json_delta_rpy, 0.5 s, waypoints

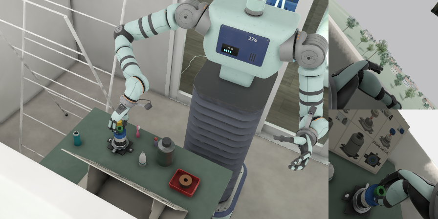R 419 -337 111, 0 1 -100, 90 -44 -1, 21, tips 13 23 104, 20 56 106, 5 56 105. L 475 261 406, 64 -75 14, -76 -65 -1, 81, tips 13 10 103, 18 -89 104, 3 -89 105. Base. Camera 1198 174 1188, -64 -27 -72, -44 90 6

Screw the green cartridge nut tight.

{"right": {"position": {"x": 1.4, "y": -0.5, "z": 1.6}, "rotation": {"roll": -0.8, "pitch": -0.3, "yaw": -39.1}, "grip": 0.07, "thumb": {"thumb_x": 1.1, "thumb_y": 15.9, "thumb_z": -4.4}, "index": {"index_x": -0.9, "index_y": -8.4, "index_z": -2.1}, "middle": {"middle_x": 0.0, "middle_y": -5.7, "middle_z": -2.2}}, "left": {"position": {"x": 0.6, "y": -0.6, "z": -0.1}, "rotation": {"roll": 0.0, "pitch": 0.0, "yaw": 0.1}}, "base": {"forward": 0.1, "left": -0.3, "turn_left": 0.0}}
